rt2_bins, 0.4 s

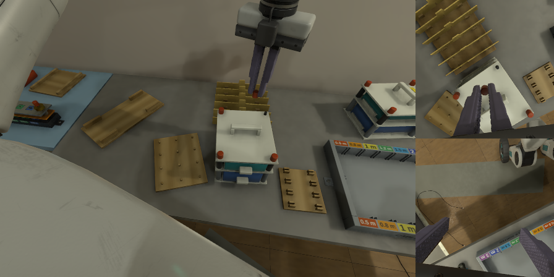R 329 -425 218, 0 -1 -100, 30 95 -1, 128. L 531 115 203, -1 0 -100, -3 -100 0, 14. Base. Head 29 52. Camera 136 36 495, 54 30 -78, 48 -88 0

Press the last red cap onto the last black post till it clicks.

0 128 128 128 128 128 128 0 143 103 115 128 128 128 255 128 128 128 128 128
